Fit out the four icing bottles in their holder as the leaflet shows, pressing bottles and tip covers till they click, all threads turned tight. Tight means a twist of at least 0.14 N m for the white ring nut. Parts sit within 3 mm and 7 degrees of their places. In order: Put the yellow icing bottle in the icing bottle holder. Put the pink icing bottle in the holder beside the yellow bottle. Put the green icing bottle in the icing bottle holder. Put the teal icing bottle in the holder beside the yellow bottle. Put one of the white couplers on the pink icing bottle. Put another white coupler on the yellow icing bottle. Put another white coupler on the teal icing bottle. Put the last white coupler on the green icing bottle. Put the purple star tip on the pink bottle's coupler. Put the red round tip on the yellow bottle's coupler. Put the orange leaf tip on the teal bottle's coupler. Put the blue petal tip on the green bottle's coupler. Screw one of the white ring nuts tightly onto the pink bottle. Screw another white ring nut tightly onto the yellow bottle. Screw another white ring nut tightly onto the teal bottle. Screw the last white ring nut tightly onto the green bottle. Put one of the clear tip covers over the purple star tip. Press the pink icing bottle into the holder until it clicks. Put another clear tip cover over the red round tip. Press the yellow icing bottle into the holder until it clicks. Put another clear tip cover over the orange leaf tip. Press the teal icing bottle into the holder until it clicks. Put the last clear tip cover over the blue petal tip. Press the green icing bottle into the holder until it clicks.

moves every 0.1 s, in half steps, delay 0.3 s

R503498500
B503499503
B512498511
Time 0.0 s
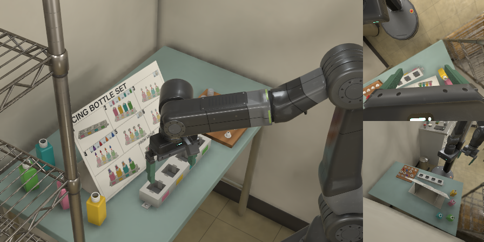C541 R508735466500600500417500445110e592642448

B524496521
R498502507 B536493531
B546491540
B554491548
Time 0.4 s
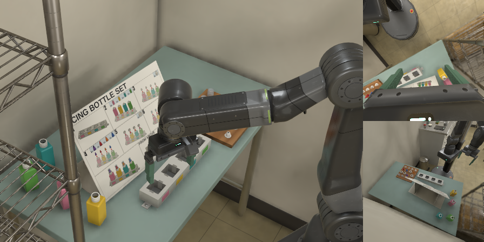C541 R505735466500600500419500442110e589642451

B559491553
B563490557
B564489558
B564490557
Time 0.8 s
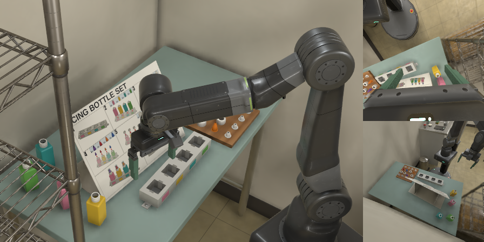C541 R492735471500600500427500431110e578642467

B560491553
B554491548
B546492541
B537493533
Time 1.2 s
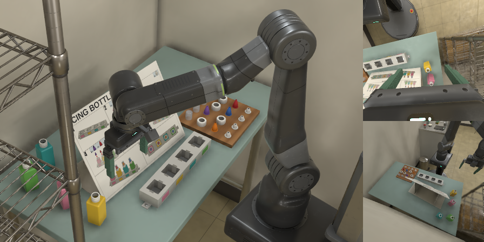C541 R475735472500600500440500420110e561642482

B526495524
B514497513
hold
hold
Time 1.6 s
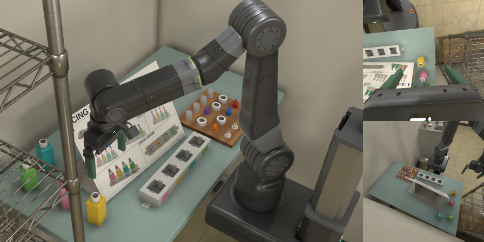C541 R465735472500600500449500414110e549642491

hold
hold
hold
hold
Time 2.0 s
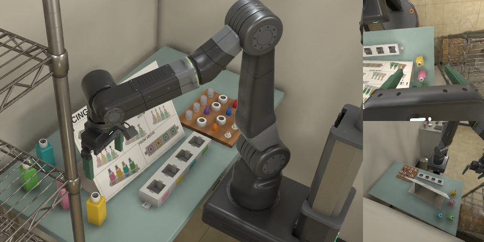C541 R465735471500600500449500414110e548642491

hold
E492500
E469500
E440500
E419500
E420500
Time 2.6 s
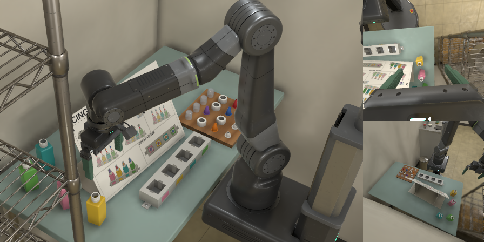C541 R465735472500600500449500414110e548642491

E442500
hold
hold
hold
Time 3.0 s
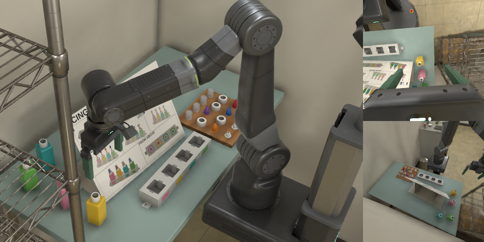C541 R465735472500600500449500414110e548642491

hold
hold
hold
R497516508500498500460
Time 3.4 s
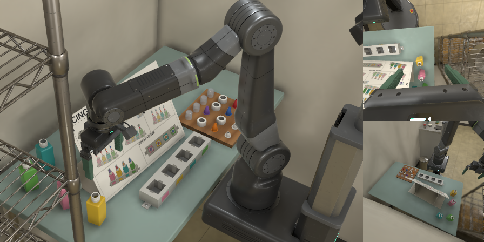C541 R465735472500600500449500414110e548642491

R492534515500496500460
R484558525500494500460
R480576531499492501464
R478590536500492500500
R479592537501492501500
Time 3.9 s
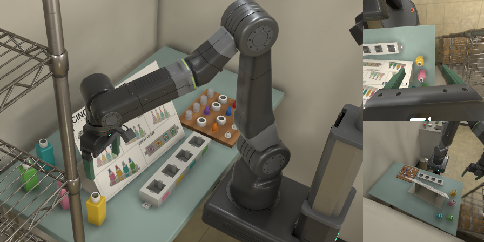C541 R463742474500600500451500413076e544643490

R478592536501490501500
R480592534499490501500
R481584530499492501500
R487572525501492501500
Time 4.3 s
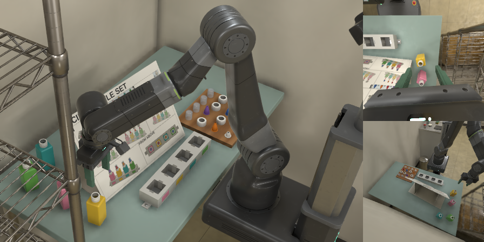C541 R458762482500600500457500410062e531648489

R493550517501492501500
R497530511
R500514506500498500500
hold
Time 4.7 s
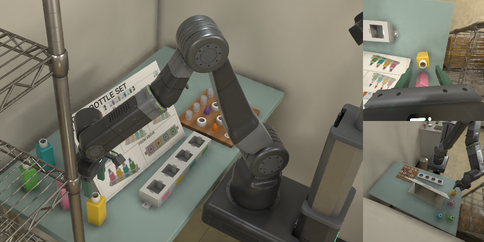C541 R454778487500600500463500407062e519653488

hold
hold
hold
hold
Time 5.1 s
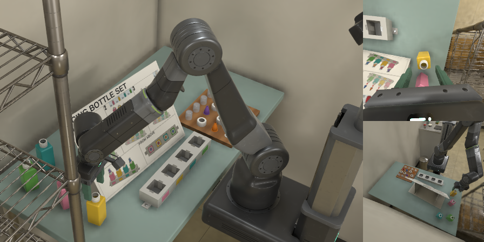C541 R454780487500600500464500407062e518654488

R504496502
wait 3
R506512500
R507528499
R507540499
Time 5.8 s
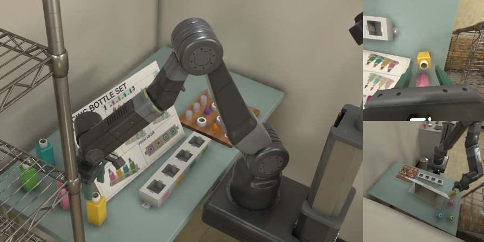C541 R454780487500600500464500407062e518654488

R503546500
R503548500
R501546501
R501540501
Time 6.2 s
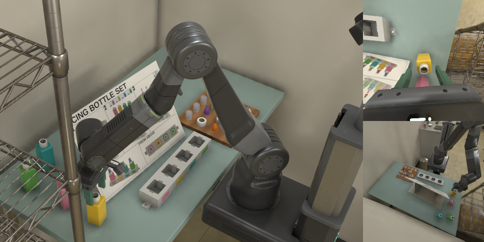C541 R455788487500600500464500407062e513658486

R501530501
R503516500
hold
hold
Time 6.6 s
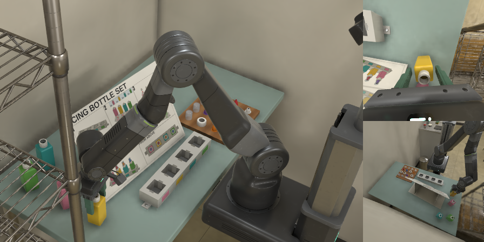C541 R455797487500600500464500407062e507662484

R503498500499500501460
R503498500499500501460
R503498503500500500460
hold
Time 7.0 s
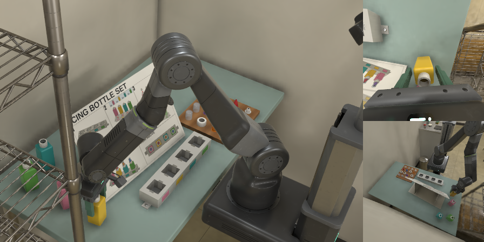C541 R455798487500600500464500407062e507662484

R501498501500502500460
R503500500500502500490
R503500500500500500490
R503500500500500500490
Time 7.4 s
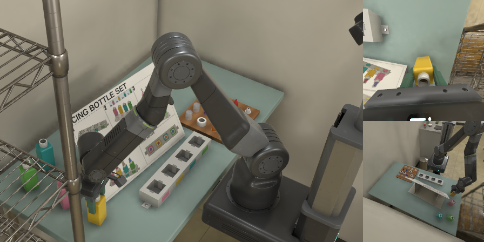C541 R455798487500600500464500407044e507662485

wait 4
R503480500
R505460503
R519448515
R538448531499502501500
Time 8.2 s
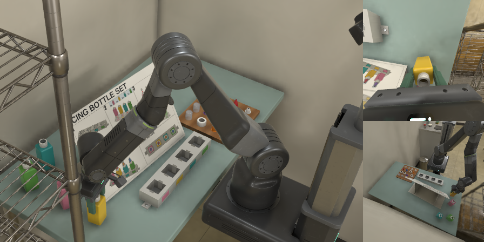C541 R455797487500600500463500407044e508662485

R557456546500504500500
R570468558500506500500
R577478563500508500500
R578484564500508500500
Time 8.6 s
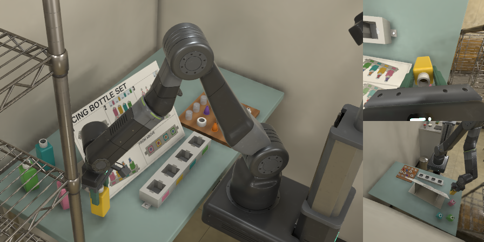C541 R460787492500600499462499407044e518654490

R578488564501506499500
R578492564501506499500
R578494564500506500500
R580496566500506500500
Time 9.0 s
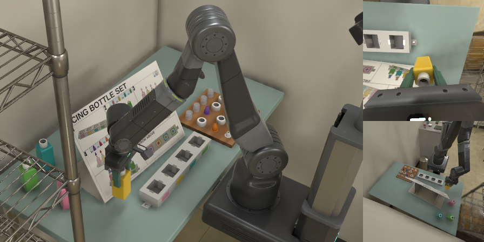C541 R476783505500600499457499410044e529647497

R580498566503508500500
R577502563501508499500
R569504556501506499500
R558506547500506500500
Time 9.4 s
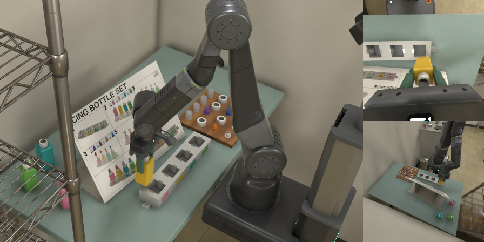C541 R493783519499600499453499412044e539644503

R541506534500506500500
R524504521501504499500
R512502511
hold
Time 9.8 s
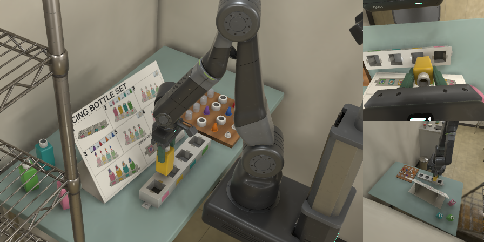C541 R507784530499600499449499414044e543643508

hold
hold
hold
hold
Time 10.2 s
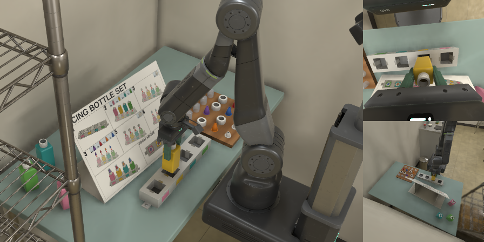C541 R509784532500600500448500415044e543643509

R499500499
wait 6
R503504497
R506508495
R504514496500502500500
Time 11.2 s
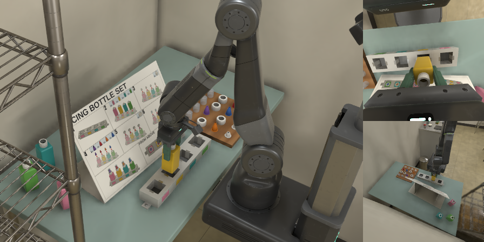C541 R509785532500600500448500415044e542643509

R501520499
R500528500
R500532500
R500530500
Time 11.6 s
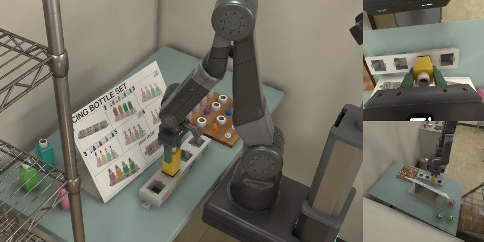C541 R510788531500600500447500415044e538644509

R501524499
R503520500
R503516500
R501512499
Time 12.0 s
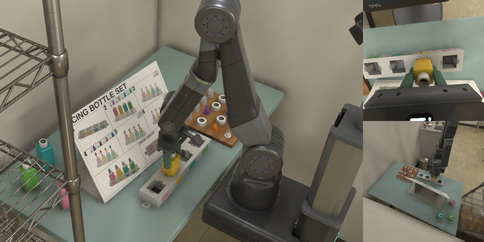C541 R509795531500600500447500415044e529648511

R500514500
hold
hold
hold
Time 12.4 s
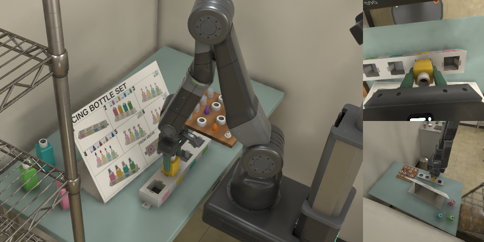C541 R510796531500600500447500415044e527649511

R500508500
R500502500
R501498499
R501494499
R500492500
hold
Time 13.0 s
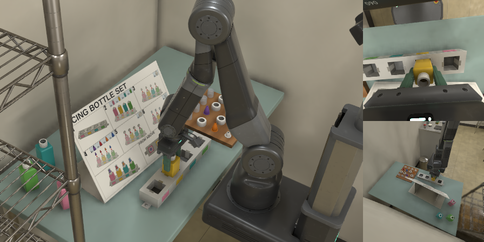C541 R510796531500600500447500415044e527649511

hold
R500494500500500500518
hold
hold
R503494500
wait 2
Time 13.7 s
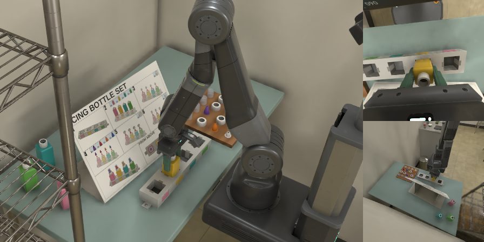C541 R509796531500600500447500415060e528648511

hold
hold
R501482499
R501460499
R501442499
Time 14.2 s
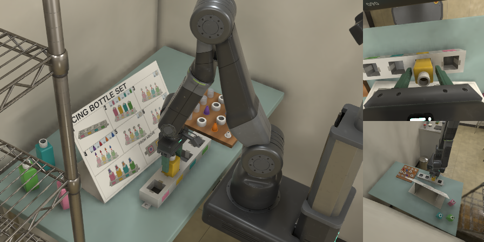C541 R510795531500600500447500415062e528648511

R500434497500498500500
R488442481500492500500
R475456460500484500500
R460468440500476500500
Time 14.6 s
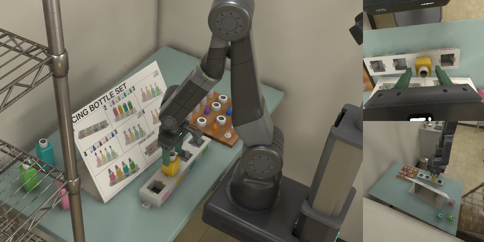C541 R510784531500600500448500415062e543642508

R446476427499470501500
R438486424500466500500
R431492425500464500500
R425494430497464500500
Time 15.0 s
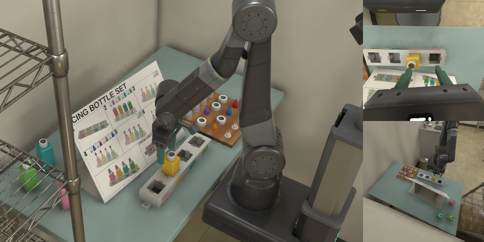C541 R502776519500600500462500407062e550641502

R419496439497464500500
R412500450499464501500
R408502456499464501500
R406504466500466500500
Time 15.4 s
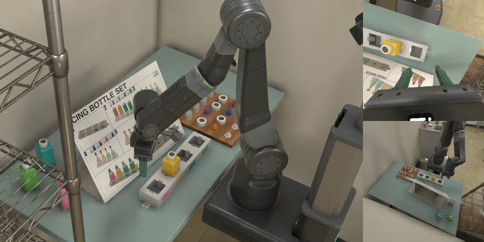C541 R486775504500600500488500401062e541643497

R402506477500466500500
R401508489499466501500
R400508498499466501500
R402510507499464501500
